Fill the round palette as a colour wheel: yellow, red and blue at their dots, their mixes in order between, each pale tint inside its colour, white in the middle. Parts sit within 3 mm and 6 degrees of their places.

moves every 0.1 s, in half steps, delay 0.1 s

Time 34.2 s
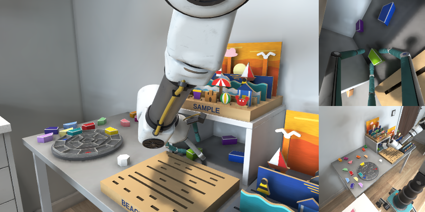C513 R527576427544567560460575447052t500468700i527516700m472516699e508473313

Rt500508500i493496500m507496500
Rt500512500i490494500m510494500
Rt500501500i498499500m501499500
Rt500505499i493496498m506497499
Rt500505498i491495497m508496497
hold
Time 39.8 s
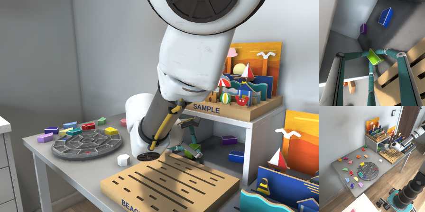C513 R524571421551554567466584457028t500483698i519508699m479510699e506478304

R448444435502500496500
R438448424492498504500e508458432
R429462414483498511500e502462426
R425478410477498515500e496470424
R434502422479498515500
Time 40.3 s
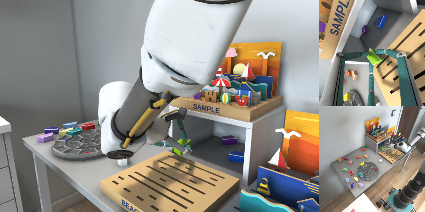C513 R511563405549559564464581453028t500483698i519508699m479510699e506472289

R447520441483498513500
R468528466490500507500
R483528485
R492522496
R496518498
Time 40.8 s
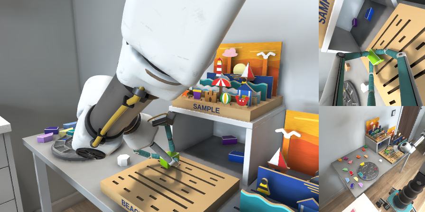C513 R505568397545567560460575447028t500483698i519508699m479510699e505473285

hold
hold
hold
hold
Rt500498500i494500498m507499498
Rt500491501i501504499m500503499
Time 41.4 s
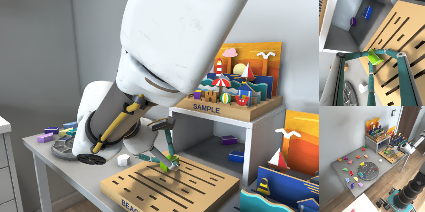C513 R505570397545567559460574447028t500483698i520508699m479509699e505474286

Rt500484502i509509500m493507500
Rt500483502i511509501m490508501
Ri510507501m491507501
Rt500496500
Ri501501500m499501500
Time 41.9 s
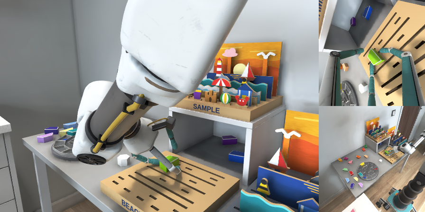C513 R505570397545567559460575447060t500464699i532518700m469518699e505474286

hold
R498496502
R498490502
R498476502
R498454500500502502500
R498442500503510512500
R498438502507522524500
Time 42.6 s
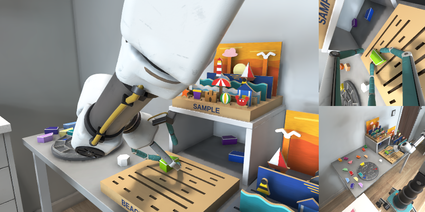C513 R505563397544568559456573449060t500464699i531518700m469518699e506471284

R500446502510540543500
R500460504513556557500
R500474504514572569500e504482498
R502484502514584573500e506484506
R502492504512594575500e509486515
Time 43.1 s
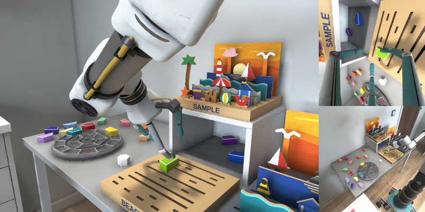C513 R505558397537579549417552480060t500464699i531518700m469518699e506467283

R502496504510598573500
R502500504506602568500
R500500504504606564500
R500502504501610560500
R502504504497612556500e508502541
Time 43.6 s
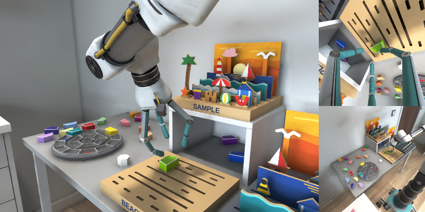C513 R505559396524592531413506549060t500464699i531518700m469518699e508467289

R502504504493612552500
R504504504489614547500
R502504504486614541500
R502504504482612535500
R502504504482600529500
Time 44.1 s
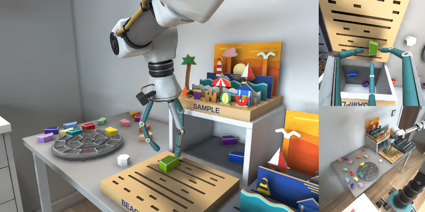C513 R505561396508599510477492597060t500464699i531518700m469518699e509469300

R500504502483584521500e501504544
R500502502487560513500
R498498502492534508500
R498498500
hold
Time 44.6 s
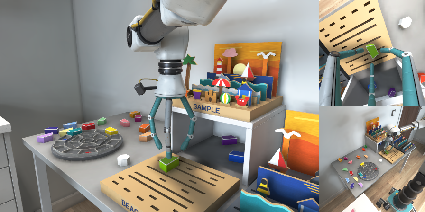C513 R505562396499600500519500598060t500464699i531518700m469518699e509470306

hold
hold
R498524498500502498500
R500546496500504498500
R498556496
R498546498
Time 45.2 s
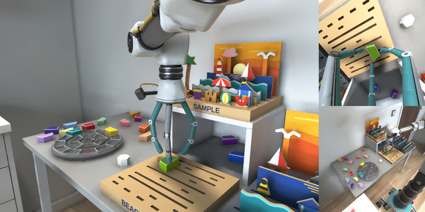C513 R506568395500600500520500598060t500464699i531518700m469518699e508473306

R498528498
hold
hold
hold
hold
hold
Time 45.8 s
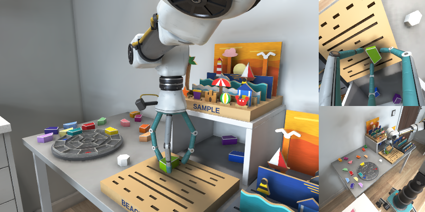C513 R506571395500600500520500598060t500464699i531518700m469518699e508475306

Rt500506500i495497500m505497500
Rt500511500i490494500m509494500
Rt500512500i490494500m510494500
Rt500502500i498498500m502499500
Rt500504498i493496497m506497498
Ri492495497m506498498
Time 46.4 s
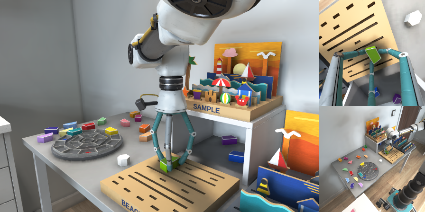C513 R506571395500600500520500598041t500474699i524514699m477512699e508475306

R496486502t500506499i491495498m507497499
R496462502m506499499
R489446511500494500500
R476442527500482500500i492494498m505501499
R453454555500462500500t500503499
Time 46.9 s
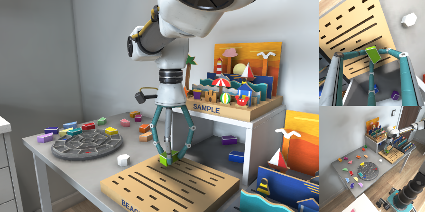C513 R505565396500600500517500598038t500476699i525515700m479511699e508472307

R429470590500440500500
R407486615500422500500e489500620
R396494628500412500500e480500637
R392496632500408500500e470498642
R392498632500408500500e460500642
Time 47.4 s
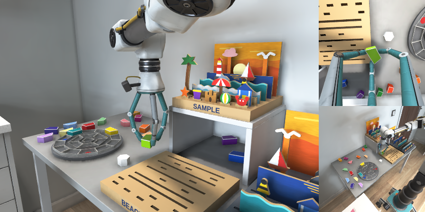C513 R487562418500600500465500594039t500476699i525514700m479512699e506472330

R392498632500408500500e450496639
R392498632502408500500m505502499
R392496632502408498500
R392496630502408498500
R392496630502408500500i491495498m504497499
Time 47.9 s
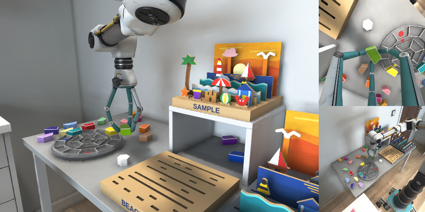C513 R466562446500600500415500553039t500476699i525514700m479513699e493471360

R392496630502408500500
R394500630502408500500e381486623
R394504628502410498500
R407512613502420498500m505500499
R427524586502438498500
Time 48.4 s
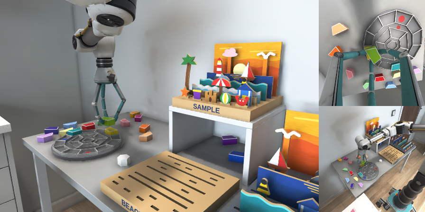C513 R445563473500600500400500491038t500476699i525515700m479510699e467469386

R455526553502460500500
R478516527502478500500
hold
Ri492494498m506501499
hold
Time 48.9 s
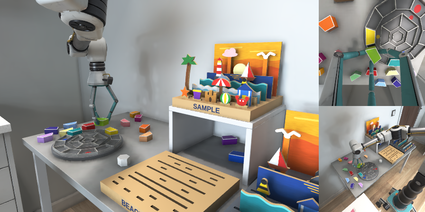C513 R439566480500600500404500473038t500476699i525515700m479511699e456471391

R498498498
R498502498
R498518496
R498534494i491495498m504498499
R498540494
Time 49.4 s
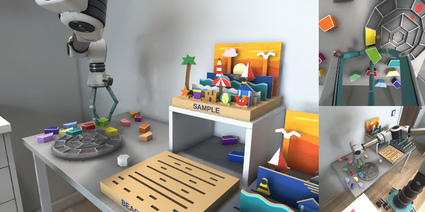C513 R439569479500600500404500473038t500476699i525514700m480511699e455472391

R498534496
R498526498
R498516498
R498510498m505500499
hold
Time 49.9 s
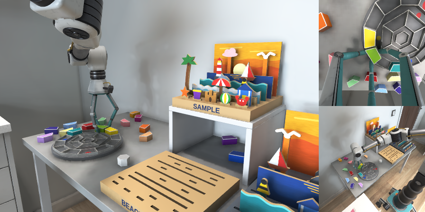C513 R439575479500600500404500473037t500476699i525514700m479510699e452475391

hold
hold
Ri492494497m504502499
R500500498t500502500i496497499m502501500
R500498498t500499500i499500500m500500501
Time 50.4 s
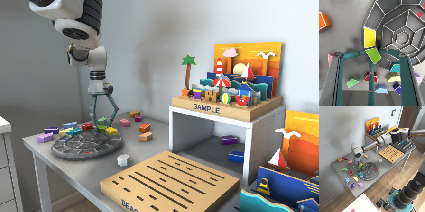C513 R439575479500600500404500473038t500476699i526515700m480510698e452476391

R498496498i501501500m499500500
R498492498t500498500i501501500m498501500
R498480498t500498500i501501500m497501500
R500460498500500498500t500497500i502501500m497502500
R507444490500500494500t500493501i505503500m493505501e536468494
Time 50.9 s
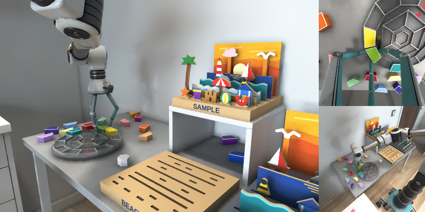C513 R439572479500600500404500473043t500473699i527516700m477511698e454474391

R517438477503500490500i503501500m494505501e561460485
R537442452503500480500t500495501m495504501
R562456425506502468500t500498500
R582470401508504458500m499501500
R595486385511504451500
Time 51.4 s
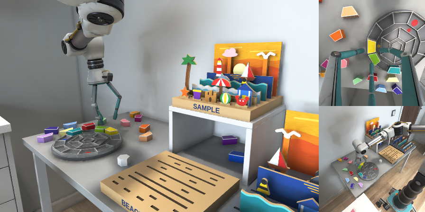C513 R449562469517599504405517474055t500466700i530517700m471516699e471467384

R599496380511504447500
R601504378511504447500m500501500e572486440
R601508378511504447500e561490441
R603510378511504445500e553496443
R605512380511504445500e543506448
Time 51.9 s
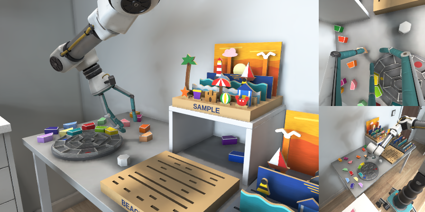C513 R474562445552584511418553480056t500466700i530517700m471517699e487464370

R607512382513504445500e539512448
R611512384513502445500
R615512388513502445500e532536440
R620514399511502447500e529568418
R625516413509502446500e524594395
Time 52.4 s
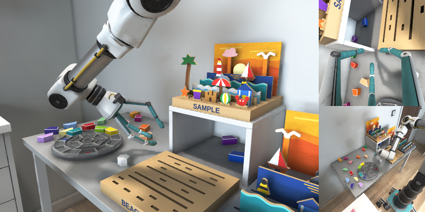C513 R499563422581557517444582488056t500466700i530517700m471517699e495469358

R632520430507502450500e515606387
R641522452503500452500e500604394
R636526474494500460500e489590415
R622532495486498469500e481574445
R607532512481498483500e480554469
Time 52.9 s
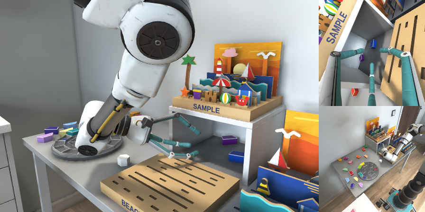C513 R528566412594530516472595488056t500466700i530517700m471517699e495489338

R599528526478500497500e486526491
R592522531484502507500
R584516531495504514500
R567510524503504512500
R539504512
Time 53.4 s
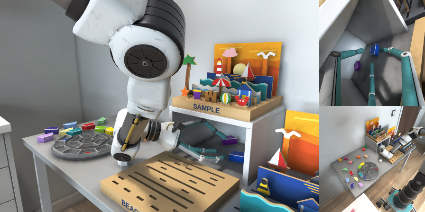C513 R548572417594533511469593480056t500466700i530517700m471517699e493492338

hold
hold
hold
hold
Rt500494500i504503499m495502500
hold
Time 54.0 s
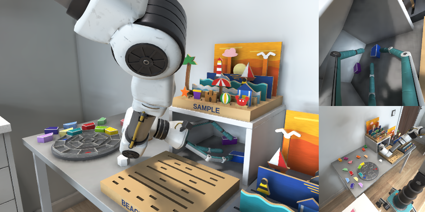C513 R550572418593535511468593481058t500465700i531517700m470518699e494492338

Rm496502500
Rt500499500
R506498500504502502500
R518502503508506504500
R534506502514508505500
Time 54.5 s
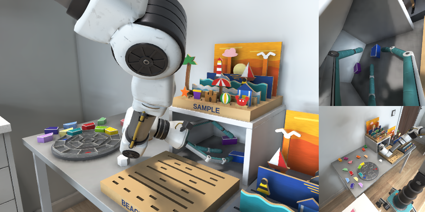C513 R551573418593536511466593483066t500460700i534520699m466519699e494492338

R544510503518510505500
R546510499518510505500
R538508496514510503500
R526506496510506503500
hold
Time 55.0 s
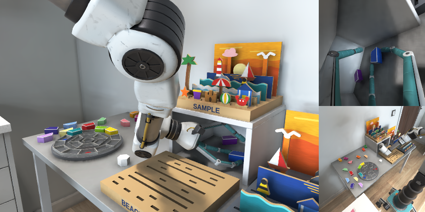C513 R560575417592537509463593496066t500460700i534520699m466519699e492493339

R504498500502502500500
hold
hold
R498496500
Rt500503500i498499500m502499500
Rt500508500i493496500m507496500
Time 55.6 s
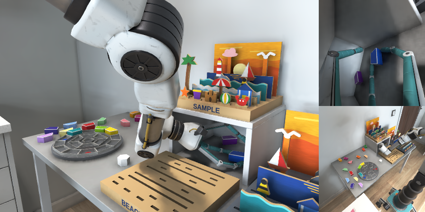C513 R560575417592537508463593497066t500461700i534520699m466519699e492493339

Rt500512500i490494500m510494500
Rt500512500i490494500m510494500
Rt500511500i490494500m510494500
Rt500502499i497499499m503499499
Rt500503498i494497498m506497498
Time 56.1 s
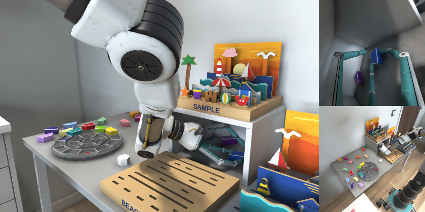C513 R560575417592537508463593497037t500477700i523513700m478512700e492493339

Rm506497498
Rt500506499i491495498m509495498
hold
hold
hold
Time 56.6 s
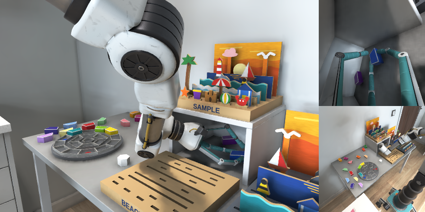C513 R561575417592537508463593497030t500482698i522510699m479509699e492493339

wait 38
R494496500
R478488497494494500500
R458480492488488497500
R429474484482482495500e524480473
R405474476482478491500e522484471
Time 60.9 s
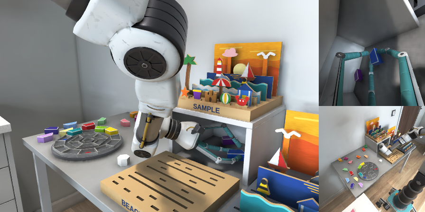C513 R555573416592537511464593490030t500482698i522510699m479509699e494491336

R389476472491478489500
R386474467503480490500
R384464463512482495500
R378454459514484501500
R369448452512482507500e512506427
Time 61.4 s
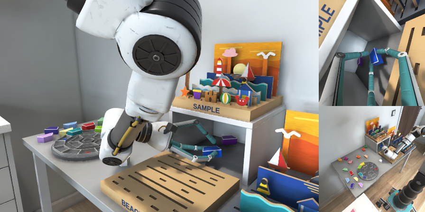C513 R532567411591533525470594486030t500482698i522510699m479509699e498490327

R359450448510482509500e506512424
R363464446506482508500e492530423
R375482451502482506500e484536437
R402510462500486504500e475544450
R431530474500490502500e470544462
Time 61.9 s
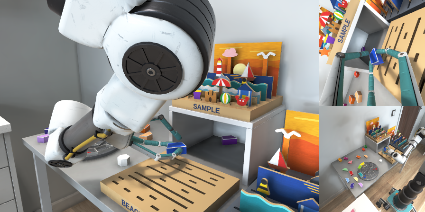C513 R504562401585538538466593485030t500482698i522510699m479509699e497496313

R461536486e473536476
R482532495
R492524500
R496518500
R496510500
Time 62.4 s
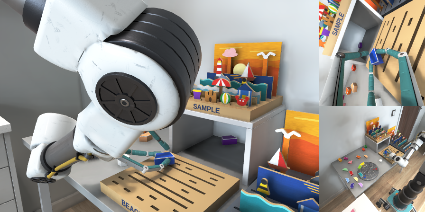C513 R501568400584537539466593484030t500482698i522510699m479509699e492501311

R498504500
hold
hold
hold
hold
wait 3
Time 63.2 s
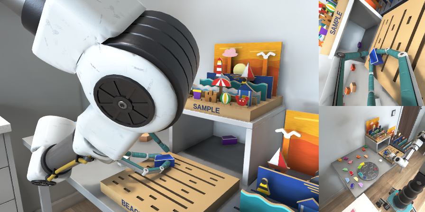C513 R501569400584538539466593484030t500482698i522510699m479509699e492502311

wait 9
Rt500498501i494500499m506500499
Rt500491501i501503500m499504500
Rt500484502i507507501m492508501
Rt500484501i509508501m490508501
Ri508506501m491506501
hold
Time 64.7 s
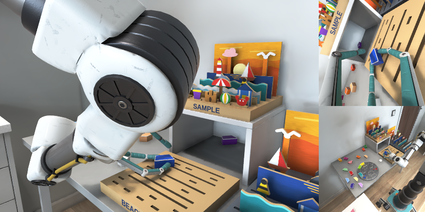C513 R501569400584538539466593484055t500465699i529517700m471517700e492502311

Ri501501500
hold
R498494500
R498490500
R498474500
R498456500500500502500
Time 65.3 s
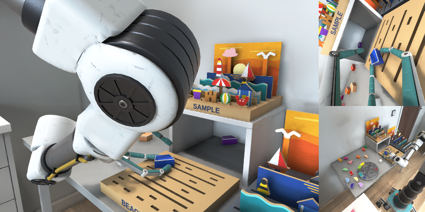C513 R501568400584538539466593484060t500463699i531518700m468518700e493501311

R498444500501502510500
R500440500503506524500
R504446500505514544500
R506456500506522564500
R508470500505530578500e532446458
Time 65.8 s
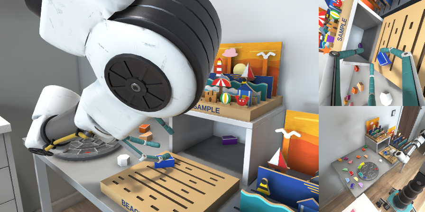C513 R501559399576554535446583489060t500463699i531518700m468518700e497495305

R508480502505538588500e532442462
R508490502501544590500
R510496503495550592500
R510502503489552590500
R510504503485552583500
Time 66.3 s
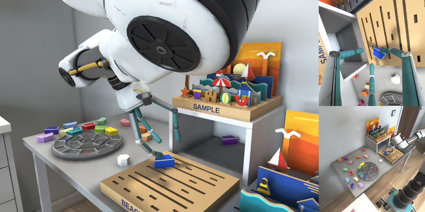C513 R502560398537591516408536514060t500463699i531518700m468518700e503484301

R506504502482548573500
R504504504483542559500
R500502502486528541500
R498500502491516523500
R496498500
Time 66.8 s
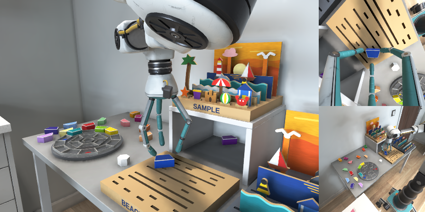C513 R501562398501600501407501537060t500463699i531518700m468518700e505481306

hold
hold
hold
R498524498500498500500
R498548498500496500500
R498558498
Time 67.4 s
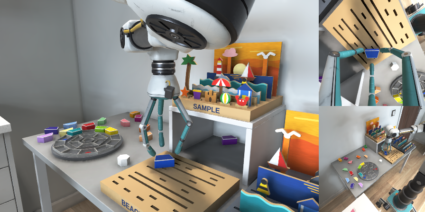C513 R501565397500600500407500537060t500463699i531518700m468518700e504482307

R498548500500496498500
R498528500
hold
hold
hold
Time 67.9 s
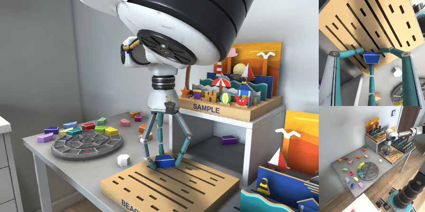C513 R501571397500600500407500536060t500463699i531518700m468518700e503485307

hold
Rt500505500i495497500m505497500
Rt500511500i490494500m510494500
Rt500512500i489494500m511494500
Rt500501500i498498499m502499499
Rt500502499i495497498m506496498
Rt500503499i494498498m507495498
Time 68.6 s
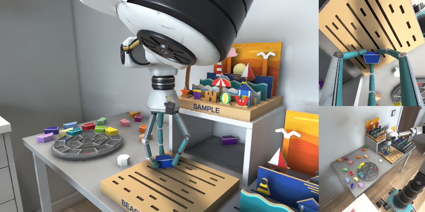C513 R501571397500600500407500536043t500472700i524513700m475515700e503485307

R498486500t500506499i493497498m508495498
R498464500m508496498
R488446507500506500500i494498499m509496498
R471442518500516500500t500503499i495499499
R442454537500534500500i495500499
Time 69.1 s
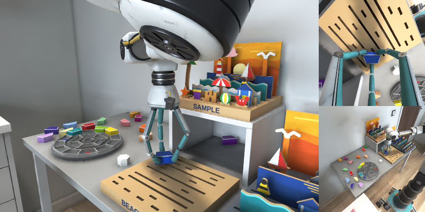C513 R501566398500600500407500537039t500475699i522510699m476514700e504483307

R408472559500552500500i494500499m508495498e489520559
R383486575500568500500
R369494585500576500500
R365496586500578500500
R365496586500580500500
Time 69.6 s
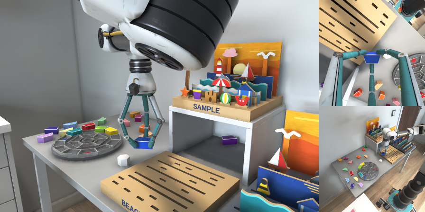C513 R481562411500600500430500571039t500475699i521511699m475514700e498491324

R365496586500580500500i494501499
R365498586500580500500
R367498586502580500500
R365498584502580500500
R367496586502580500500i495498499e418520601
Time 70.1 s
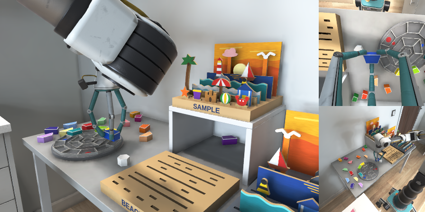C513 R453562429500600500479500598039t500475699i521511699m475514700e482501346

R365498586500580500500e418506603
R367496586500580500500e408504601
R367498586500580500500e390510594
R367500584502578500500e393500590
R369504583502576500500e399484588
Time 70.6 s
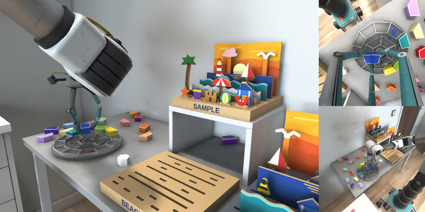C513 R426562447499600499535501593038t500475699i521510699m475514700e462503367

R384514571502568500500e419472577
R411524555502554500500e437474558
R442526535502536500500i495500499e456486536
R471518518
hold
